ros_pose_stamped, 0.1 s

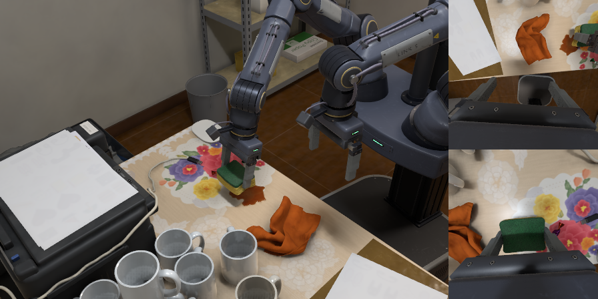R 618 -4 73, 21 3 -98, 13 -99 0, 79. L 496 209 221, 0 0 -100, 0 -100 0, 110. Camera 1045 776 893, -35 -69 -64, -86 50 -6
right_pose: {position: {x: 0.6176, y: -0.0044, z: 0.0732}, orientation: {x: -0.992, y: -0.064, z: -0.107, w: 0.006}}
right_gripper: {position: 0.0791}
left_pose: {position: {x: 0.4961, y: 0.2087, z: 0.2209}, orientation: {x: 1.000, y: 0.000, z: -0.001, w: 0.000}}
left_gripper: {position: 0.1100}

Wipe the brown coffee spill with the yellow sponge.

right_pose: {position: {x: 0.5937, y: 0.0044, z: 0.0594}, orientation: {x: -0.992, y: -0.064, z: -0.104, w: 0.007}}
right_gripper: {position: 0.0780}
left_pose: {position: {x: 0.4964, y: 0.2086, z: 0.2208}, orientation: {x: 1.000, y: 0.000, z: 0.000, w: 0.000}}
